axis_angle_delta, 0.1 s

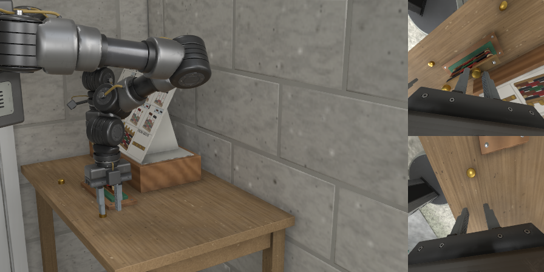R 326 -232 55, 0 0 -100, 91 -42 0, 34. L 501 -44 148, 0 0 -100, 94 34 0, 30. Camera -582 -1118 589, 81 53 -26, 54 -84 -1

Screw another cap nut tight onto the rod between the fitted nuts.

right position: 0.0 0.0 0.0
left position: 0.0 0.0 0.0; rotation: 0.00 0.00 1.00 32.1
